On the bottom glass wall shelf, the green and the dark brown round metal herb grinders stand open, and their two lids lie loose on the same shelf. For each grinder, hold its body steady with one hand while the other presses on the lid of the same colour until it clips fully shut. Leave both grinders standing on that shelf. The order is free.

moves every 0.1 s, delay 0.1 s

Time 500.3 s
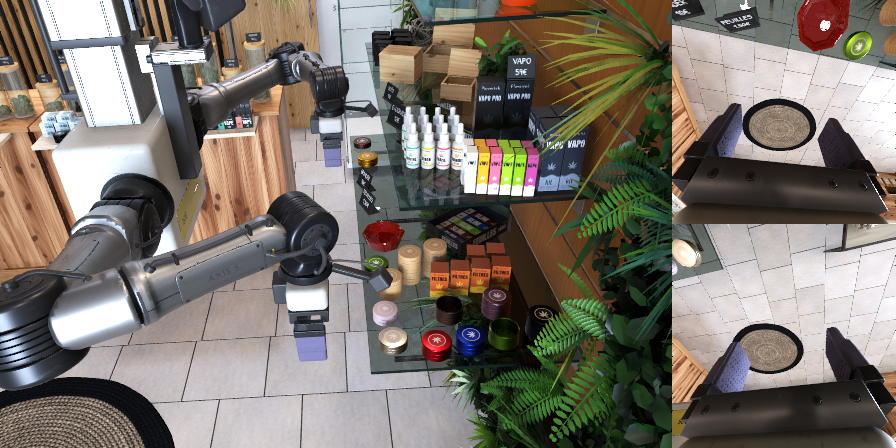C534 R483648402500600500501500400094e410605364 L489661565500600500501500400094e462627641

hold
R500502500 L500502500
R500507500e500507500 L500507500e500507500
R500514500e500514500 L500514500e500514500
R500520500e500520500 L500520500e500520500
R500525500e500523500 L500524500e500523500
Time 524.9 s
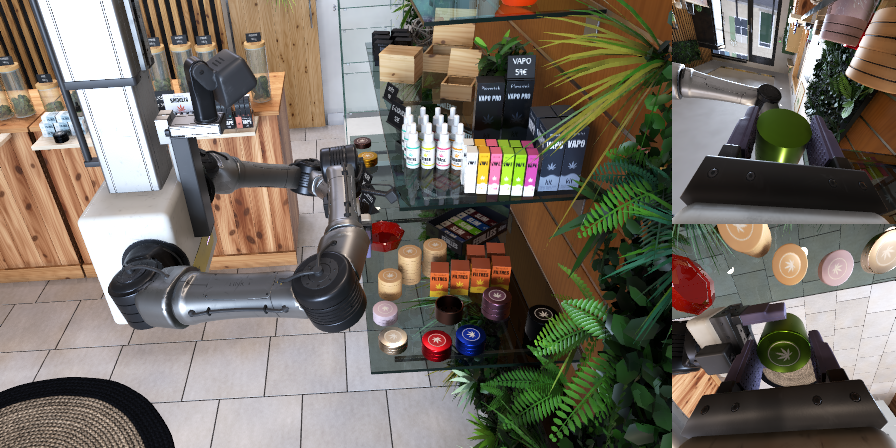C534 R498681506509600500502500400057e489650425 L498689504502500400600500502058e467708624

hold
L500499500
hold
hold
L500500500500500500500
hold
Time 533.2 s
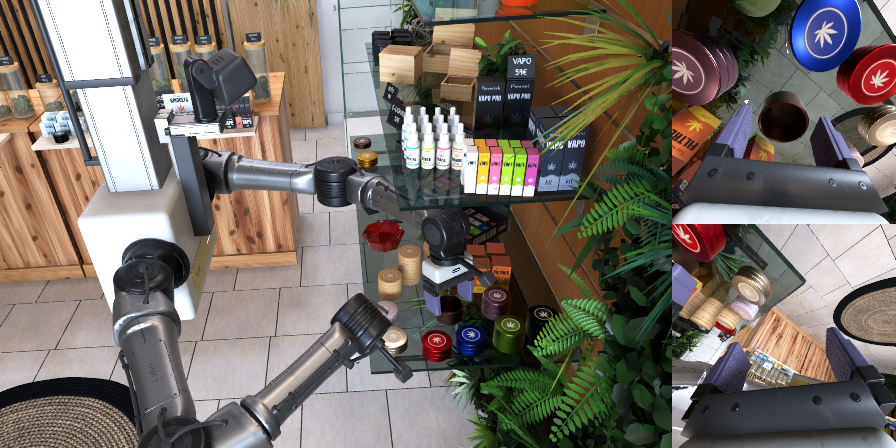C534 R500696445499579561440549437094e437673367 L548712479507599488413500451073e491670546

L500510501
hold
hold
L500500499500500500474
hold
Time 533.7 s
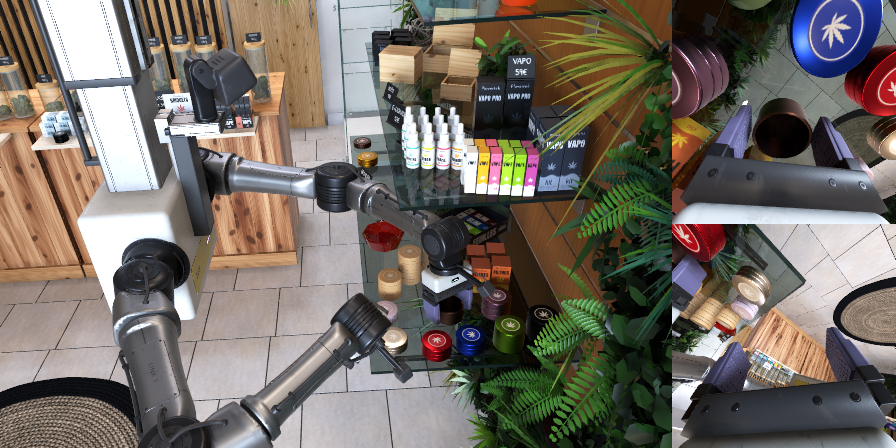C534 R500696445499579561440549437094e437673367 L548715479507599488413500451073e491672546

hold
hold
hold
hold
L500498500
L500489500
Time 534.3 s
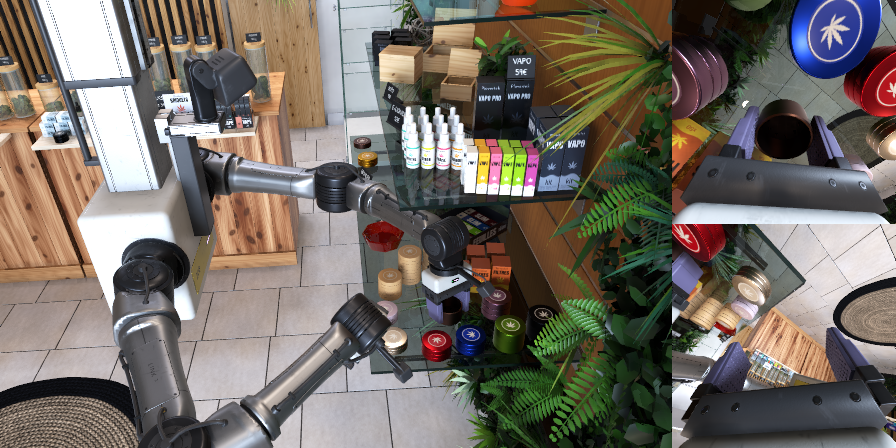C534 R500696445499579561440549437094e437673367 L548715479507599488413500451058e491672546

L500480501499500499500
Re501500500 L495481501498497498500e504487514
R500500501 L487487502498494497500e506491523
R500499506503502502500 L474492504497490497500e508496532
R500498512506504504500 L463493505496486497500e507496538
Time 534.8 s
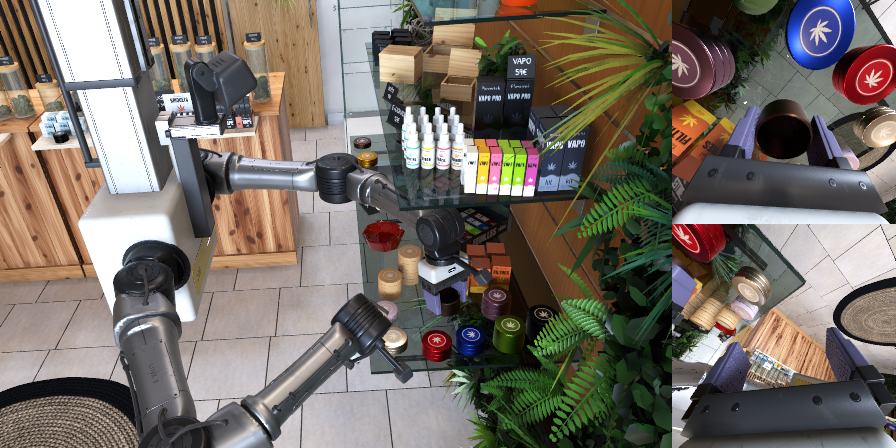C534 R500696445499579562440549437094e437672367 L544708480511598486416502446058e493667555

R500499520509507506500 L455494506497483496500
R500497527511508508500 L452490505497482497500
R500497529513509509500 L456486506498482499500
R500497529513509509500 L463484510499482500500
R500496530514509510500 L470484515500481502500
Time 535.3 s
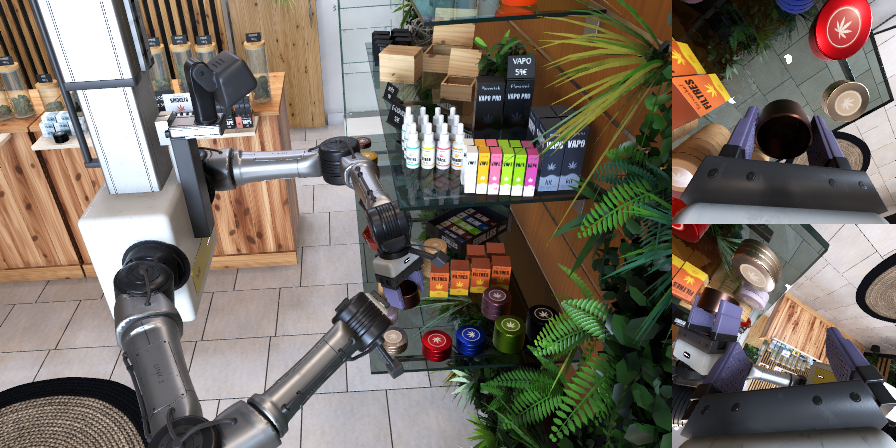C534 R499695457498566575425549455094e441676368 L522703482521597486436503423058e494663569

R500496530514508511500 L475485519500481505500
R500497529513507511500 L480487524500482505500
R500497529513507511500 L484489529500482504500
R500497529514507512500 L485491533501483504500e498492528
R500496529514506512500 L484491535501484504500e497492528
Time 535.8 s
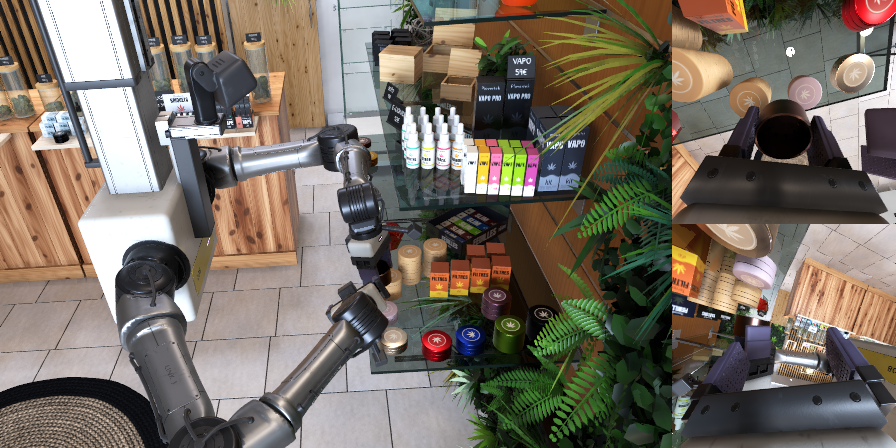C534 R499693473498546589411540478094e446681372 L510696494519598492464499407058e493660580

R500496529513505512500 L484490536500485503500e496494530
R500497529513504512500 L484491536500485503500e494494532
R500496529514504512500 L485490537501485503500
R500497529514503513500 L487491536502485503500
R500495530513503513500 L492490530501488502500
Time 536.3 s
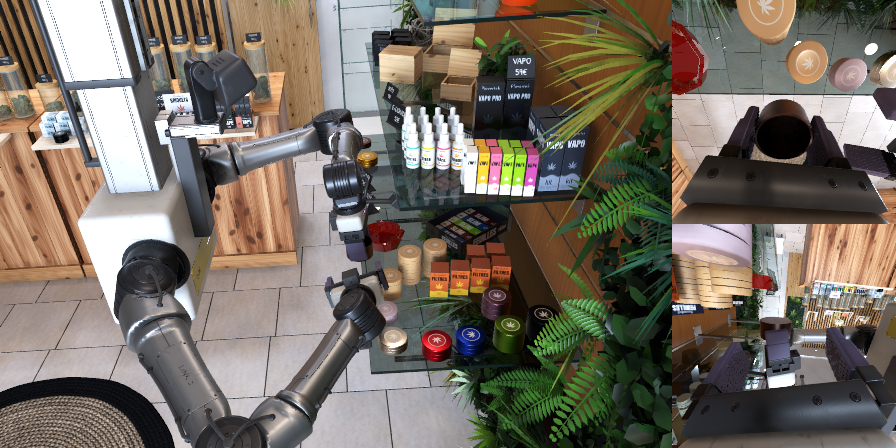C534 R499691490498520598402520494094e453688378 L500691514515599498494499400058e490656596

R501497531513502513500 L496492523501491501500
R500497535513501512500 L499495513
R500497540512501511500e520531528 L500498505
R500497546508501507500e525525533
R500499549
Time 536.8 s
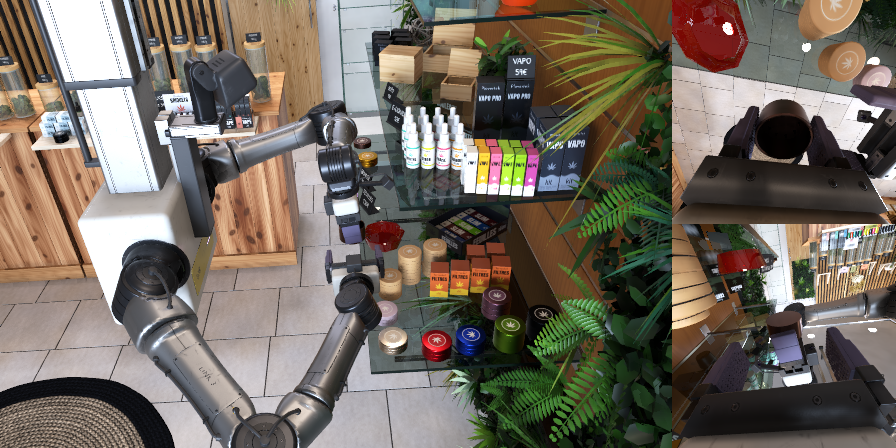C534 R498689507498501600400501498094e464701391 L499688521514599500501500400058e488655601

R500499541
R500499528
R500500513
R500500504
hold
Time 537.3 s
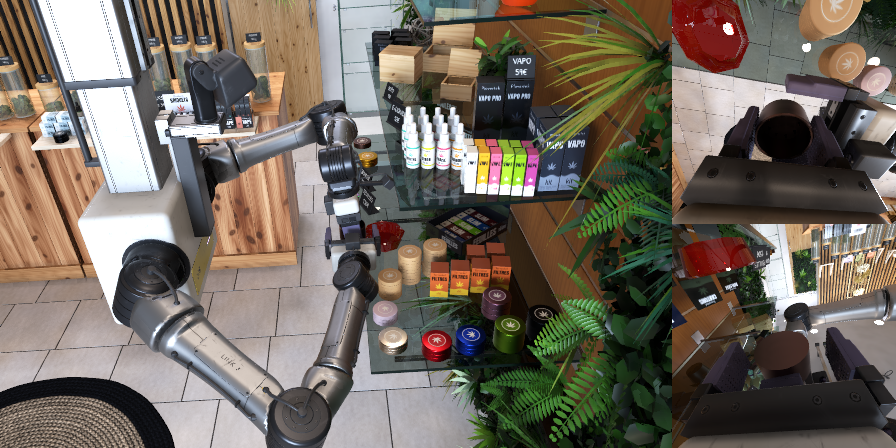C534 R498689523499500600400500499094e472699400 L499688521514599500501500400058e488655601

hold
R501501500
R502501499500500500460
R502501499500500500460
R501500499500500500460
R500500500
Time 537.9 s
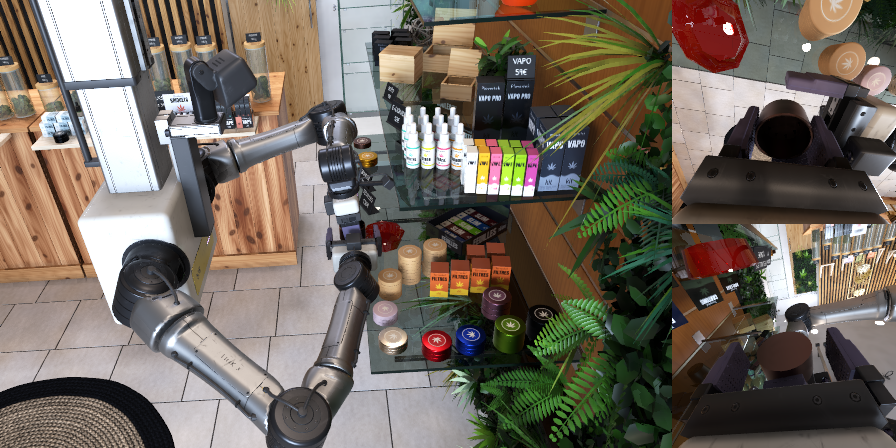C534 R499689522499500600400500499093e472700400 L499688521514599500501500400058e488655601

R500500500500500500460
R500500500500500500467
hold
hold
hold
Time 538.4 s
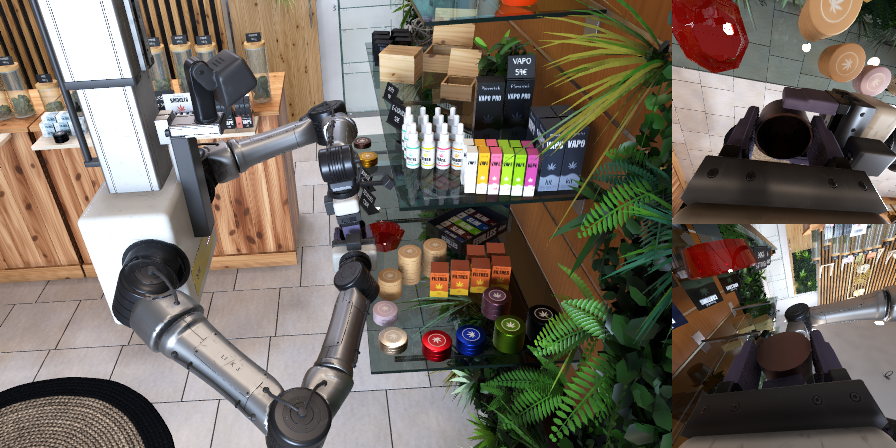C534 R499689522499500600400500499059e472700400 L499688521514599500501500400058e488655601

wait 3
L499500500500500500512
hold
hold
R501500500
hold
hold
L500492500
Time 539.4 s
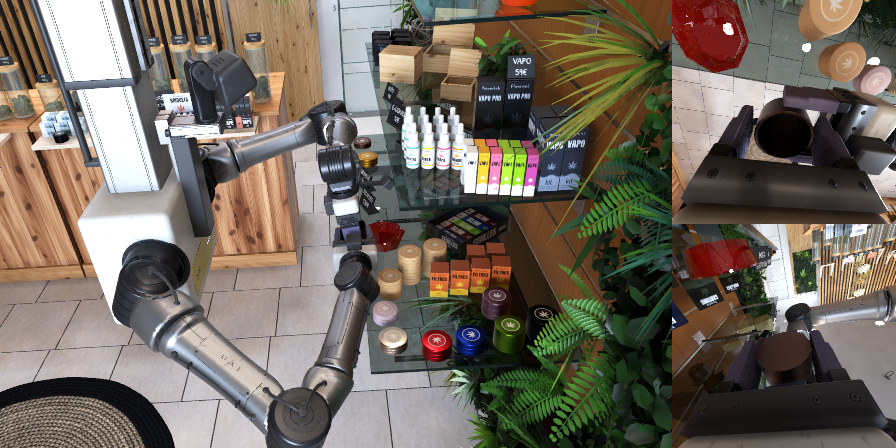C534 R499689522499500600400500499059e472700400 L499688521514599500501500400070e488655601

L500477500
L501472509499500500510
L501482524498500500500
L501493538497500500500
L501500547496500499500
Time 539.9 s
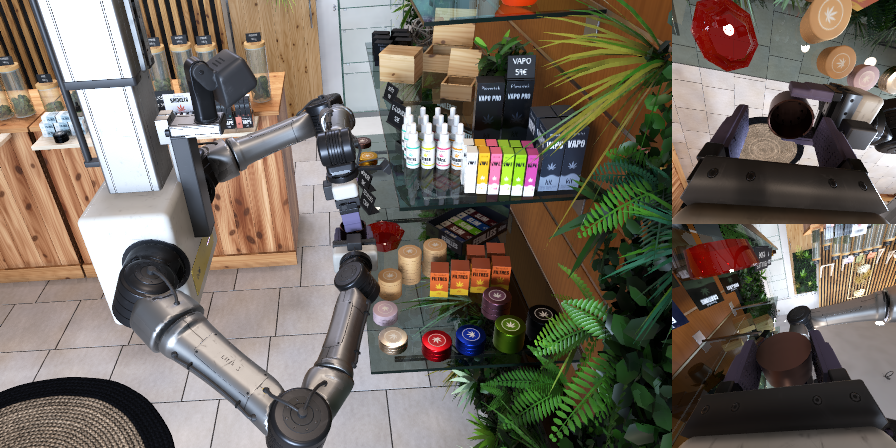C534 R499689522499500600400500499059e472700400 L499680527515599498501498400080e484652610

L502505551496499499500
L502510552498499499500
L502513552500498499500
L502513553501497499500
L503513554501497499500e464511541
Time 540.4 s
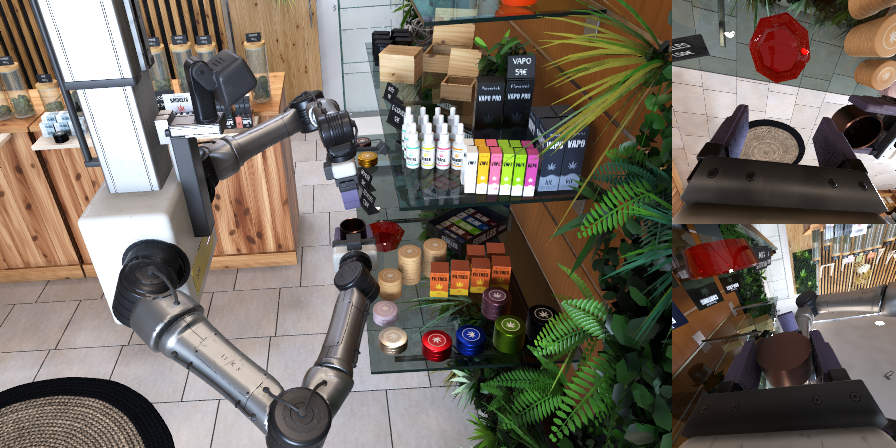C534 R499689522499500600400500499059e472700400 L500684554517598494503494400080e468660634

L504512554501497499500e462509538
L504512553501496499500e461509535
L504511553501496499500
L504511553502497500500
L504510554502497500500
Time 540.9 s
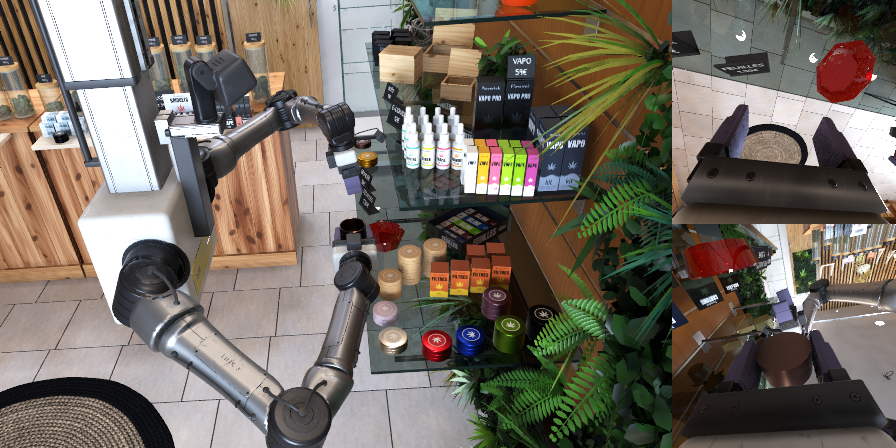C534 R499689522499500600400500499059e472700400 L501690582519598497509495401080e448665651

L504509554502496499500
L504509554502496499500
L504509554502496500500
L505508554502496500500
L505508554502496499500
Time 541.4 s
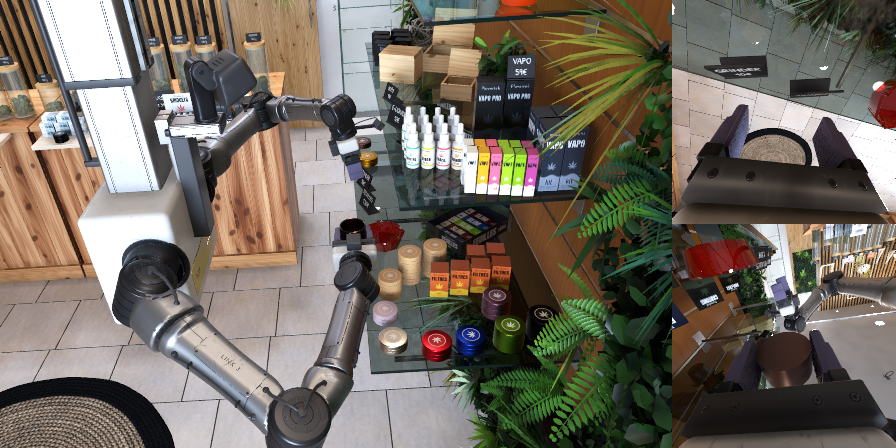C534 R499689522499500600400500499059e472700400 L502695610519598501516498401080e430668660

L504508554501496499500
L504509554501496499500
L504508554501496499500
L504508554501497498500
L504508554501497498500
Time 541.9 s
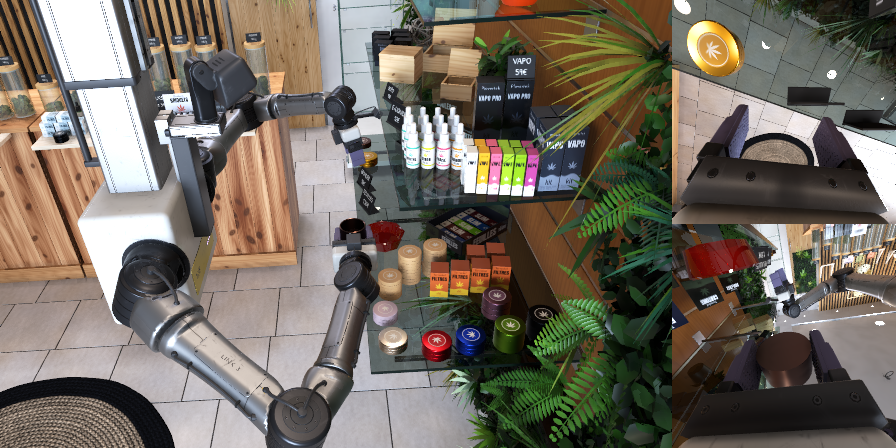C534 R499689522499500600400500499059e472700400 L504699639520598504522499403080e418669663

L505508554501496499500
L505508553501496499500
L506508553501496498500
L506509553501496498500
L506508553501496499500
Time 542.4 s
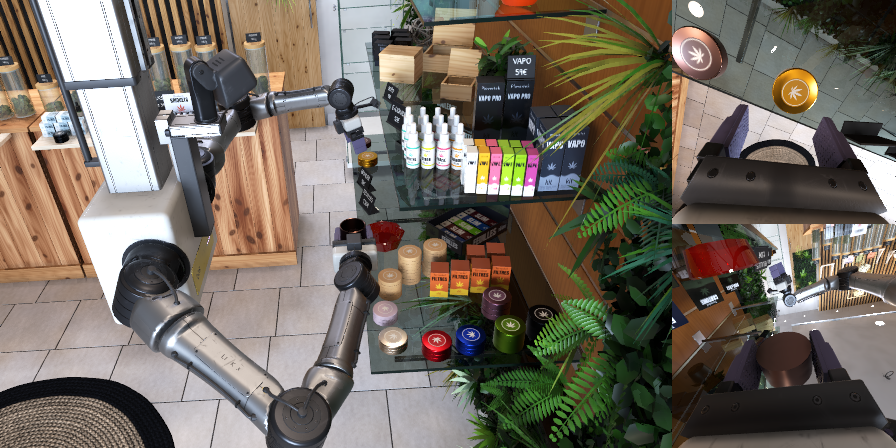C534 R499689522499500600400500499059e472700400 L506704667522597506529500404080e415670663

L507508553501496499500
Re500500500 L508508549501496498500e513499497
L509507541501496498500e515498497
L511505529
L515505516
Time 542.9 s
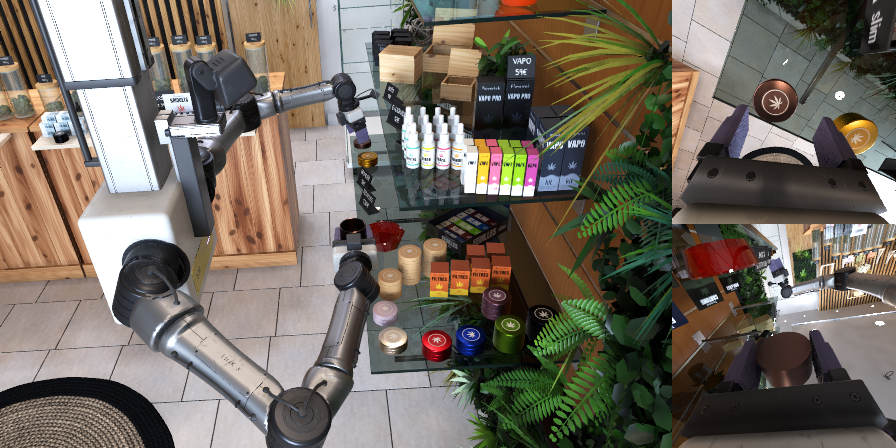C534 R499689522499500600400500499059e472700400 L509708694524597509535500406080e421670662

L514502506500499500500
hold
L502500500
hold
hold
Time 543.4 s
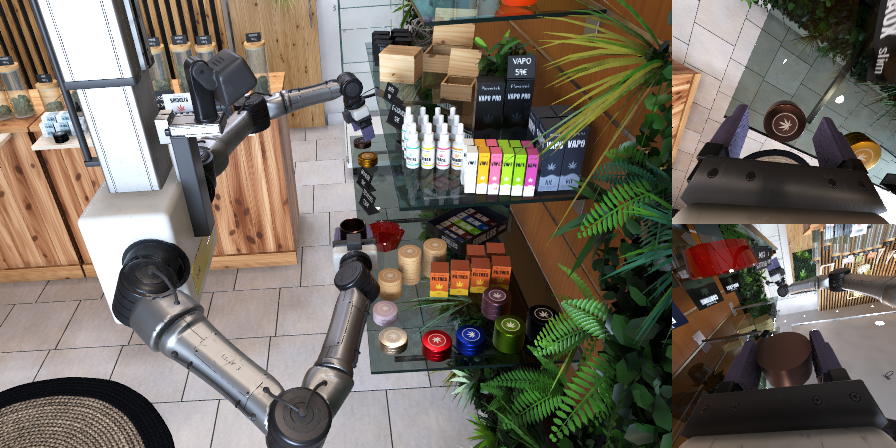C534 R499689522499500600400500499059e472700400 L512709696524597509536500407080e426670661

L500506496
L498513494
L498517495
L499516498
L500510499
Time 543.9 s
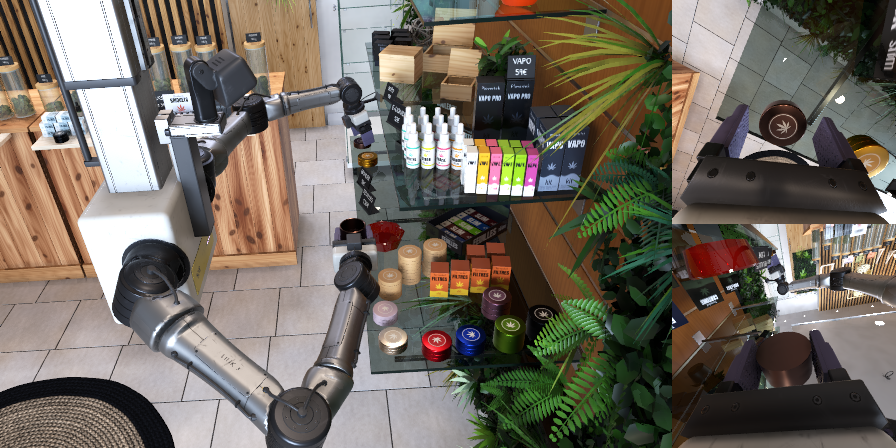C534 R499689522499500600400500499059e472700400 L512714694524597509536500407080e424671661

L500504500
hold
L500500500500500500467
hold
hold
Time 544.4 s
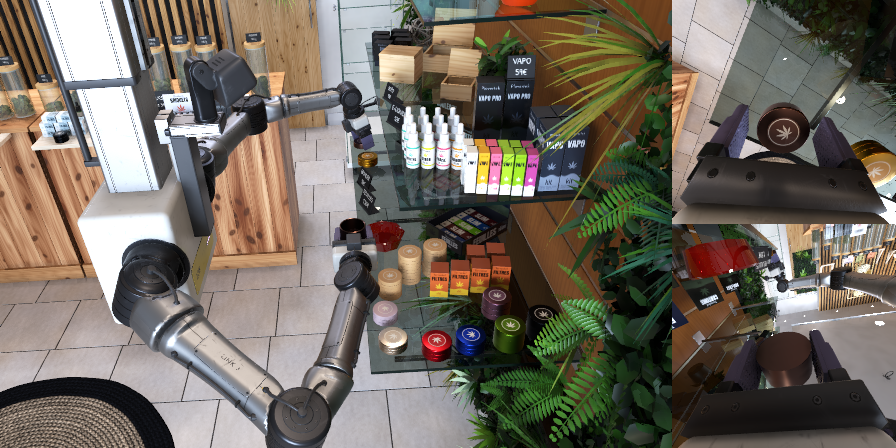C534 R499689522499500600400500499059e472700400 L512716694524597509536500407080e424672661

hold
hold
hold
hold
hold
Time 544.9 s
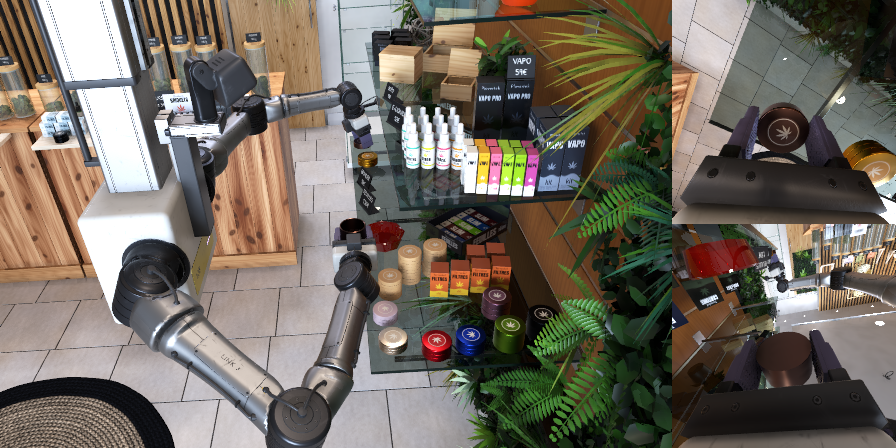C534 R499689522499500600400500499059e472700400 L512716694524597509536500407057e424672661

L501498500
L501488500
L500476500
L500469499
L499470495
L499477484500502500500
